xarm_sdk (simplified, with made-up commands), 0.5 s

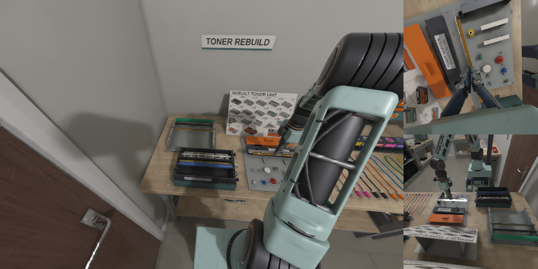R 472 -225 997, 0 0 -100, -100 0 0, 1. Base. Camera 1 141 1561, 71 6 -70, 8 -100 0
arm.set_servo_cartesian([471.6, -225.3, 997.2, -180.0, -0.1, -90.0])
arm.set_gripper_position(8)
base.move(0.0, 0.0, 0.0)

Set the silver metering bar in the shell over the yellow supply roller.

arm.set_servo_cartesian([449.0, -113.3, 1023.6, -180.2, 0.1, -90.0])
arm.set_gripper_position(1)
base.move(-0.1, 0.0, 0.0)
